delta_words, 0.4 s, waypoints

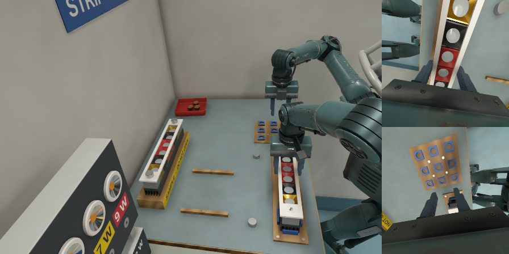R 264 583 905, 0 100 1, 97 0 -23, 40. L 224 633 646, 0 100 1, -98 0 22, 57. Base. Camera 715, -7 56 83, 99 12 0

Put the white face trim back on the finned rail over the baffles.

R right 0 L down 2 tipaway 0 open 19 B500500500
